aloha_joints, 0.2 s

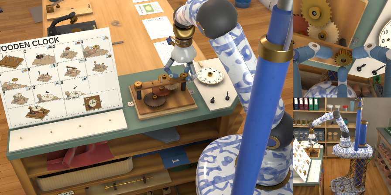R joints -50 30 -49 105 25 58 95, 492 83 996, 0 -1 -100, -26 -96 1, 37, tips 0 -27 132, 23 13 132, -22 14 132. Torso joints 549. Base. Camera -460 484 1788, 73 -19 -65, -29 -95 -5
[-0.864, 0.515, -0.863, 1.824, 0.442, 1.015, 1.662, 0.26, 0.000, -0.027, 0.132, 0.023, 0.013, 0.132, -0.022, 0.014, 0.132, 0.549, 0.000, 0.000, 0.000]

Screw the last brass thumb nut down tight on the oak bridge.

[-0.774, 0.472, -0.736, 1.822, 0.357, 0.995, 1.224, 0.27, 0.000, -0.027, 0.132, 0.024, 0.013, 0.132, -0.022, 0.014, 0.132, 0.549, 0.000, 0.000, 0.000]
